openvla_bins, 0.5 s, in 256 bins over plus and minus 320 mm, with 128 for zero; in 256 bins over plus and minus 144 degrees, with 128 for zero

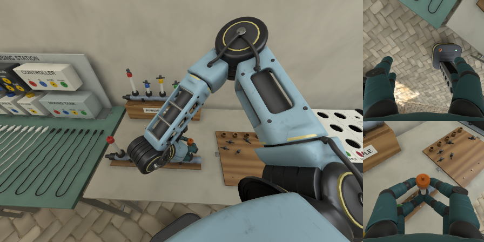R 24 99 482, 48 10 87, 74 49 -47, 19, tips 19 -18 130, 19 17 130, -19 7 127, -19 -6 127. L -462 236 218, 0 68 73, 87 -36 34, 112, tips 19 66 131, 19 -66 131, -19 -66 131, -19 66 131. Base. Head -29 47. Camera 1389, 0 -68 -73

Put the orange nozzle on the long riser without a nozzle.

128 128 128 128 128 128 81 128 122 129 128 137 130 128 136 130 128 120 130 128 128 128 128 128 128 255 128 128 128 128 128 128 128 128 128 128 128 128 128 128 128 128 128
